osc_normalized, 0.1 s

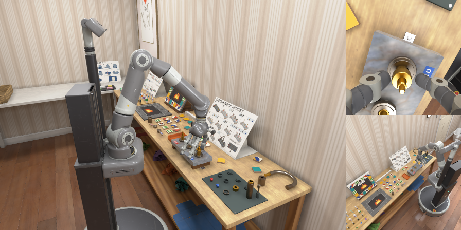R 489 55 107, -3 -1 -100, -83 -56 3, 36, tips 0 -32 176, 30 111 168, 0 28 178, -30 108 170. Base. Camera 159 -1099 822, 14 91 -39, 99 -16 -1

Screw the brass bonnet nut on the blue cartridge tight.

[0.003, -0.003, 0.002, -0.001, 0.000, 0.329, 0.51, 0.000, 0.000, 0.000, 0.000, 0.007, -0.005, 0.000, 0.000, 0.000, 0.000, 0.031, -0.022, 0.000, 0.000, 0.000]
